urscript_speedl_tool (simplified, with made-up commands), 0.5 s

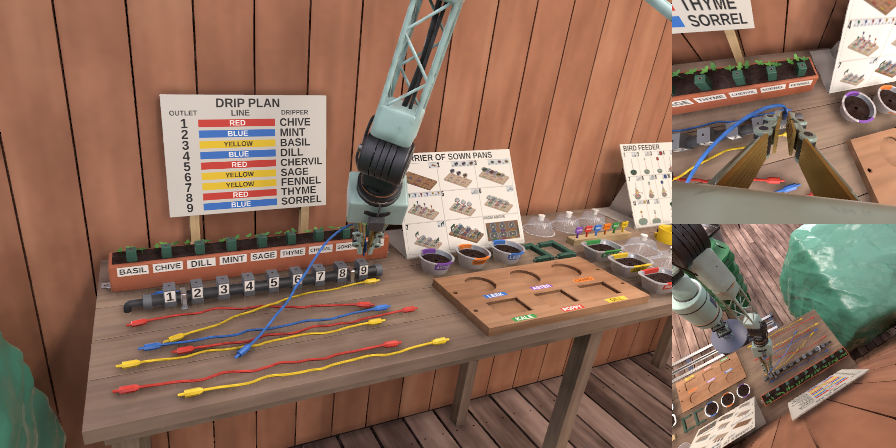R 101 491 1064, -1 80 60, 100 0 2, 11. Base. Camera 602, 2 38 92, 100 -6 0

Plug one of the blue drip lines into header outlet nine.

speedl(in_tool([-0.002, -0.001, 0.005, 0.00, 0.00, 0.00]), a=5)
rq_move(255)
set_base([0.000, 0.000, 0.000])
